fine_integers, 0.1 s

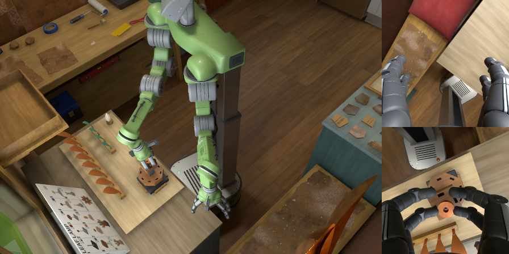R 365 187 199, -23 2 -97, 14 99 -1, 18, tips 18 -21 130, 18 13 129, -18 20 130, -18 -19 130. L 236 535 189, 9 18 -98, 77 -64 -5, 126, tips 18 74 147, 18 -74 147, -18 -74 147, -18 74 147. Base. Camera 502 1039 1540, -23 -56 -80, -88 46 -6
36510,18702,19900,-2080,-28971,-106,1790,1829,-2097,12957,1842,1293,12871,-1842,2025,13014,-1842,-1944,13040,23644,53518,18850,-27203,-12655,-2359,12610,1842,7400,14657,1842,-7408,14654,-1842,-7408,14653,-1842,7407,14654,0,0,0

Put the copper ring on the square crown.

36562,18687,19389,-2089,-28969,-3,1772,1828,-2109,12965,1842,1269,12856,-1842,1509,12829,-1842,-1454,12842,23646,53517,18889,-27213,-12654,-2350,12610,1842,7400,14657,1842,-7409,14653,-1842,-7409,14653,-1842,7408,14654,4,1,0
